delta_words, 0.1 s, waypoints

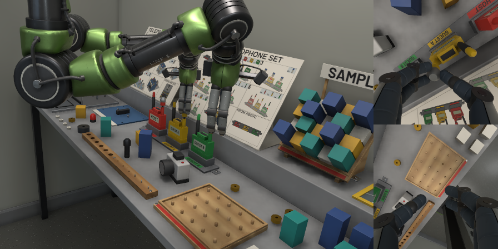R 90 249 668, 0 100 0, -25 0 -97, 29, tips 0 -24 146, 12 23 147, -12 22 147. L 22 348 1054, 0 100 -5, 8 5 100, 11, tips 0 14 145, 12 -14 146, -12 -15 146. Base. Camera 501, 3 36 93, 100 -8 0

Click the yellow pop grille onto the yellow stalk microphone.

R right 1 close 1t500500500i500499499m500500499 L left 1 down 9 away 1 tipaway 0 close 11t500486494i500514495m500513495 B500500500
